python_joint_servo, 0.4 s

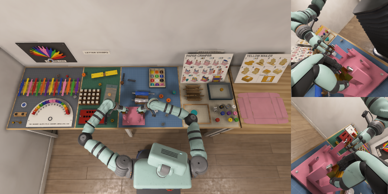R joints 87 21 -66 77 110 -68 -2, 484 128 123, -1 0 -100, 1 100 0, 18, tips 13 23 104, 20 53 105, 5 54 105. L joints 65 78 -58 94 146 -79 -46, 484 276 125, -1 -1 -100, 0 100 -1, 18, tips 13 -23 104, 20 -54 106, 4 -54 105. Torso joints 219. Base. Camera 111 99 1420, 37 0 -93, 0 -100 0
right.servo_j([1.511, 0.370, -1.155, 1.350, 1.912, -1.193, -0.042])
right.gripper.move(0.018)
right.move_thumb(0.013, 0.023, 0.104)
right.move_index(0.020, 0.053, 0.105)
right.move_middle(0.005, 0.054, 0.105)
left.servo_j([1.133, 1.359, -1.020, 1.644, 2.550, -1.383, -0.798])
left.gripper.move(0.018)
left.move_thumb(0.013, -0.023, 0.104)
left.move_index(0.020, -0.054, 0.106)
left.move_middle(0.004, -0.054, 0.105)
torso.move(0.219)
base.move(0.000, 0.000, 0.000)

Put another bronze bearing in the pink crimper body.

right.servo_j([1.441, 0.340, -1.174, 1.318, 1.848, -1.144, -0.095])
right.gripper.move(0.003)
right.move_thumb(0.015, 0.043, 0.098)
right.move_index(0.018, 0.043, 0.102)
right.move_middle(0.005, 0.045, 0.102)
left.servo_j([1.061, 1.310, -1.024, 1.612, 2.486, -1.324, -0.862])
left.gripper.move(0.003)
left.move_thumb(0.014, -0.041, 0.097)
left.move_index(0.019, -0.045, 0.103)
left.move_middle(0.004, -0.044, 0.101)
